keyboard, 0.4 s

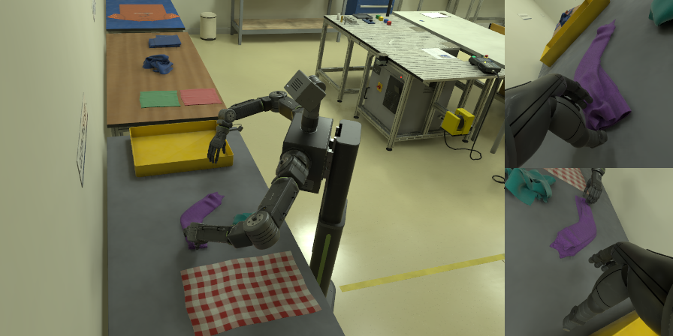R -89 1102 1710, 1 100 0, -40 0 -92, 81, tips 12 -10 103, 18 88 105, 3 90 105, -11 90 102, -24 88 86. L -152 1205 1227, -4 99 13, 29 14 -95, 46, tips 13 -10 104, 17 -69 105, 3 -69 105, -10 -69 102, -23 -70 92. Base. Camera 1236, 4 56 83, 100 -6 0

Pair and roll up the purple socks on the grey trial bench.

R> d1 L> d1 f13 w4
